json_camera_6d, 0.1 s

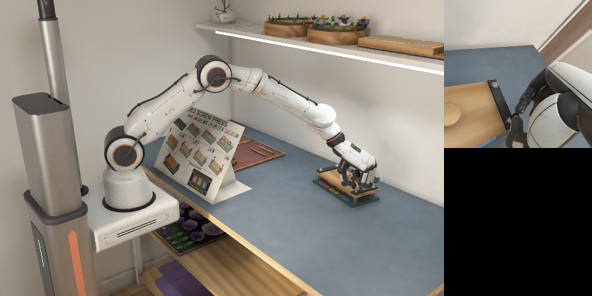R 476 147 1545, 4 93 38, 92 11 -38, 0, tips 25 52 155, 26 81 157, 9 62 96, -14 59 85, -30 57 77. Base. Camera 799, -1 -92 -38
{"arm": {"position": [0.476, 0.147, 1.545], "rotation": [0.398, -0.361, 0.843, 0.916, 0.114, -0.384], "gripper": 0.000, "thumb": [0.025, 0.052, 0.155], "index": [0.026, 0.081, 0.157], "middle": [0.009, 0.062, 0.096], "ring": [-0.014, 0.059, 0.085], "little": [-0.030, 0.057, 0.077]}, "base": [0.000, 0.000, 0.000]}

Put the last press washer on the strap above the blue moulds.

{"arm": {"position": [0.475, 0.147, 1.550], "rotation": [0.398, -0.361, 0.843, 0.916, 0.113, -0.384], "gripper": 0.000, "thumb": [0.025, 0.054, 0.154], "index": [0.026, 0.078, 0.156], "middle": [0.009, 0.062, 0.096], "ring": [-0.015, 0.059, 0.085], "little": [-0.030, 0.057, 0.078]}, "base": [0.000, 0.000, 0.000]}
